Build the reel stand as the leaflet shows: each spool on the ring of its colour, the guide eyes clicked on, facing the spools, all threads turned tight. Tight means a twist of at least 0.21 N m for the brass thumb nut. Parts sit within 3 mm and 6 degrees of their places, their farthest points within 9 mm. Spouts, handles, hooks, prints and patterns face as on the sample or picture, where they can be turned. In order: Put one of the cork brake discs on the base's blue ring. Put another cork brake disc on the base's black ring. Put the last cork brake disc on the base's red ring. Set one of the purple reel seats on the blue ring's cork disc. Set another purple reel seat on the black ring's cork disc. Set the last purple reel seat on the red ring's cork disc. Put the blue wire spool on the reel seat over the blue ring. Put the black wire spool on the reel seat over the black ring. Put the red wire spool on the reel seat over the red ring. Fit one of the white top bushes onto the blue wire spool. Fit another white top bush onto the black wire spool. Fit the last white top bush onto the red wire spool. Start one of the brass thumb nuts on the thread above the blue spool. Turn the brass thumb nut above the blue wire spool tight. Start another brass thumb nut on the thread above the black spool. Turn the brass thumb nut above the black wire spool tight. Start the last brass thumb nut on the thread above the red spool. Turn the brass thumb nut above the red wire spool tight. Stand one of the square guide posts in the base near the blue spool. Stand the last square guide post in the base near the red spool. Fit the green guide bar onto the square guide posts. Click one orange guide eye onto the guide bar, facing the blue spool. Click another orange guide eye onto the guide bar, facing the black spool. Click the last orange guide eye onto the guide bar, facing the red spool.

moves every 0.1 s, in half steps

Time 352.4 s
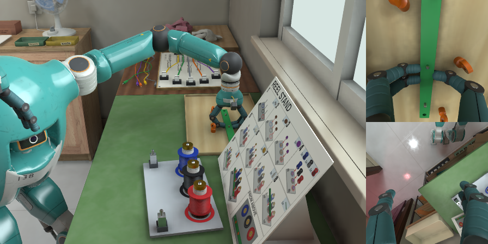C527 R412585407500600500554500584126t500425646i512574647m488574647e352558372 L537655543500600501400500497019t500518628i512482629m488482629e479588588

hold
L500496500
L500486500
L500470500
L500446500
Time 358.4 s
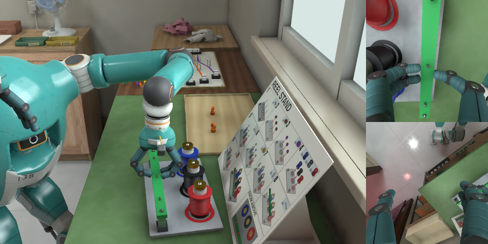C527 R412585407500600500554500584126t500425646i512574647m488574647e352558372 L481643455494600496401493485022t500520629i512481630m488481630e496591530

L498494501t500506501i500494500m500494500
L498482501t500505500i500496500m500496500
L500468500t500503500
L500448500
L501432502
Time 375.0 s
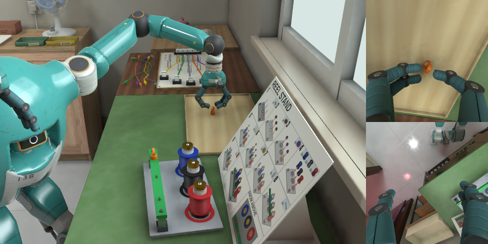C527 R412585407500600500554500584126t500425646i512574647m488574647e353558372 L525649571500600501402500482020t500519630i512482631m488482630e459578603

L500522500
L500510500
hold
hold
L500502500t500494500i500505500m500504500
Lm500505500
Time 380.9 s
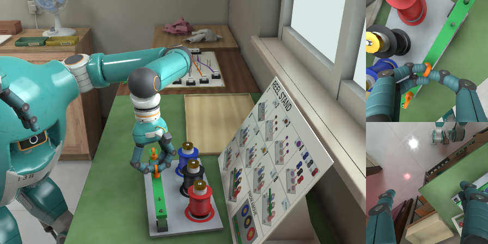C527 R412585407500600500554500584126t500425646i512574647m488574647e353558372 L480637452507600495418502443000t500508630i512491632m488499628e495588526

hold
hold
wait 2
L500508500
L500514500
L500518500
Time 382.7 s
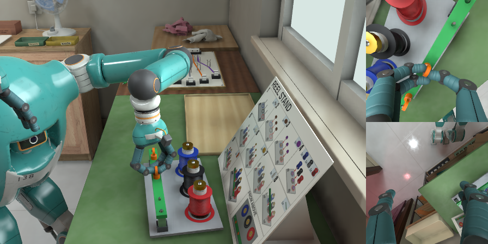C527 R412585407500600500554500584126t500425646i512574647m488574647e353558372 L481638452507600495418502443000t500508629i512491631m488499628e495589526

L500494500
hold
hold
hold
hold
L500504500
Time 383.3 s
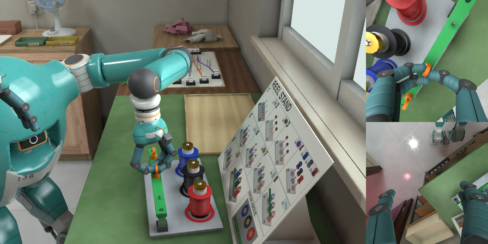C527 R412585407500600500554500584126t500425646i512574647m488574647e353558372 L481637452507600495418502443000t500508629i512491632m488499628e495589526

L500508500
L500510500
L500510500
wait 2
L501504502t500496498i500505498
L501502502t500500501i500501500m500500501
Lt500502500i500499500m500498500
L500502500t500503500i500497500m500497500
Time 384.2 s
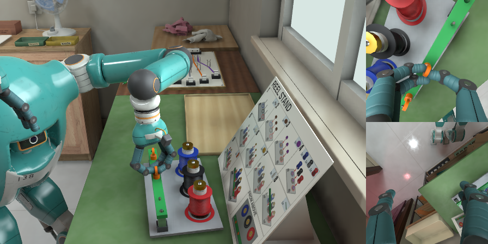C527 R412585407500600500554500584126t500425646i512574647m488574647e353558372 L480638452507600494418502443000t500509630i512491631m488499629e495589526

L500500500t500505500i500495500m500495500
L500494500t500508500i500491500m500488501e498490501
L500482500t500508500i500490500m500486502
L500466500i500494500
L501448502i500498500m500493501
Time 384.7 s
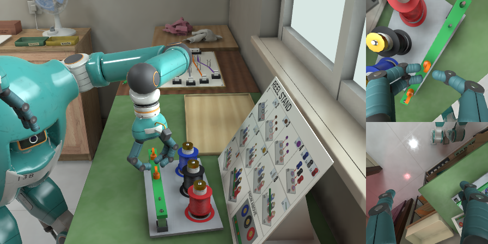C527 R412585407500600500554500584126t500425646i512574647m488574647e352558372 L480632452507600495418502443018t500518629i512481631m488484630e494586526

L508432509
L528442537503504501500
L549460566503508501500
L561482582502508503500
L565498584502508503500
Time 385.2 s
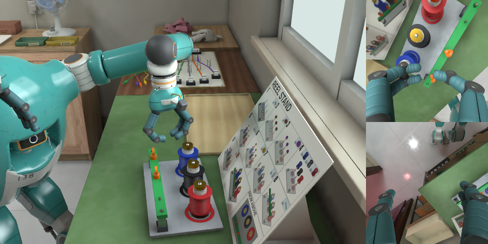C527 R412585407500600500554500584126t500425646i512574647m488574647e352558372 L492621466505600496415502447020t500519629i512482631m488482630e494582538

L565504584504510502500e496502583
L564504585504510502500
L564504585504508502500
L565506584504508502500
L565504584501508502500
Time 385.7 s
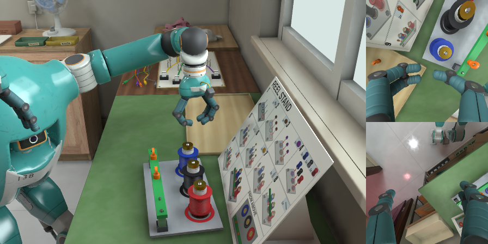C527 R412585407500600500554500584126t500425646i512574647m488574647e352558372 L507622488502600498411501454020t500519629i512482631m488482630e492584559

L565504584503510501500
L568508580504510502500
L572514575504510502500
L576522571499510503500e488502529
L581530565494510502500
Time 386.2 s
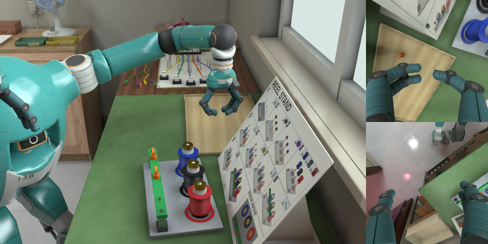C527 R412585407500600500554500584126t500425646i512574647m488574647e352558372 L529626511499600498407498463020t500519629i512482631m488482630e488585571

L582540550491508501500
L580550537488508500500
L567552524490508499500
L550548516494506499500
L529538508497502499500
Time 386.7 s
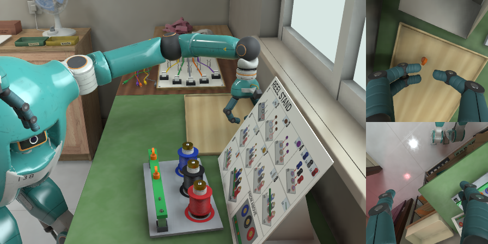C527 R412585407501600500554500584126t500425646i512574647m488574647e353558372 L546639519497600490405494469020t500519629i512482631m488482630e489590571

L511524502
L501512502
hold
L500500500
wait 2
L499514498
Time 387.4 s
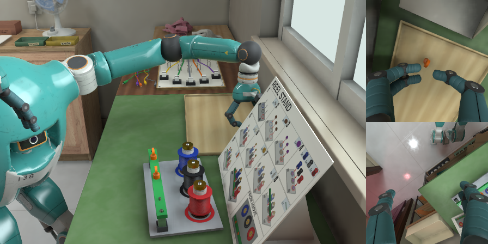C527 R412585407500600500554500584126t500425646i512574647m488574647e353558372 L547641519498599490405495469020t500519629i512482631m488482630e490591571

L499528498500502500500
L499536498
L499538498
L500532500
L500522500
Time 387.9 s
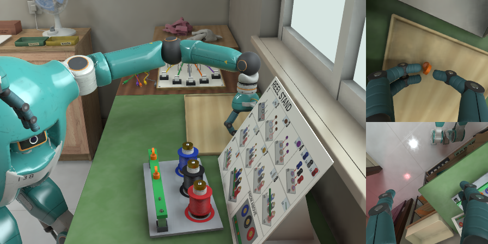C527 R412585407500600500554500584126t500425646i512574647m488574647e353558372 L546650519497599490405495470020t500519629i512482631m488482630e490594571

L500512500
hold
hold
L500500500t500495500i500505499m500504500
L500502500t500494500
Li500505500m500504500
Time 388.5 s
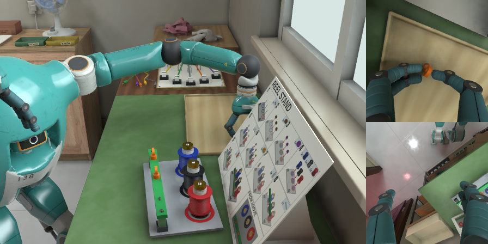C527 R412585407500600500554500584126t500425646i512574647m488574647e353558372 L547652519497599490405495470014t500516629i512485630m488485630e490595571

Lt500497500i500505500m500505500
Lt500497500i500505500
Li500505500m500504500
Lt500497500i500505500m500505500
Lt500496500i500505500
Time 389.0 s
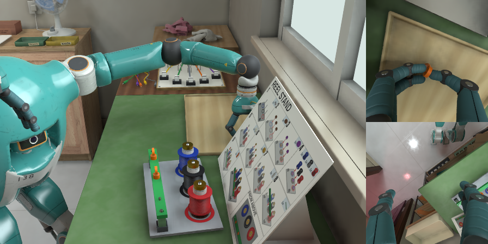C527 R412585407500600500554500584126t500425646i512574647m488574647e353558372 L547652519497599490405495470003t500511630i512491631m488490630e490595571

Lt500496500i500505500m500505500
Lt500500499i500501500m500500501
L500498500t500498498i500503498m500501499
L500488500t500495496i500505496m500503498
L500470500t500493495i500506496m500505497
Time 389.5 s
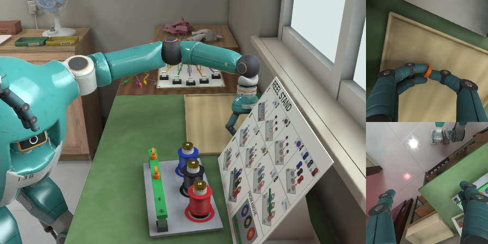C527 R412585407500600500554500584126t500425646i512574647m488574647e353558372 L547651519497599490405495470000t500510630i512493631m488494630e490595571

L496448498
L492430491t500492495i500508495
L480416480t500493496m500502499
L467414467503498501500i500509495e499466487
L452426450504492500500
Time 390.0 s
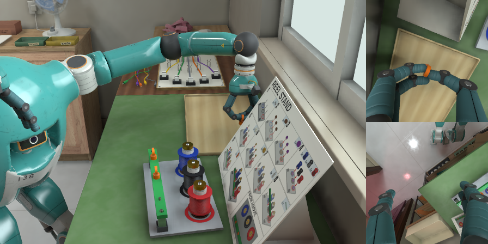C527 R412585407500600500554500584126t500425646i512574647m488574647e353558372 L542632515498600491405495469000t500509629i512492631m488498628e490588569

L439442437509488499500
L432464430512488500500
L430476423509490499500
L430484419507490500500
L433488417506490501500
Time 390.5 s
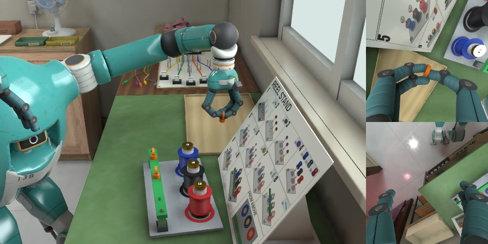C527 R412585407500600500554500584126t500425646i512574647m488574647e353558372 L526622497500600498408499460000t500509629i512492631m488498628e492584560

L438494416501490502500
L441498414497490499500e508492445
L442502412496488500500i500510494m500502499e506490442
L445502409496488500500
L447504408496490500500
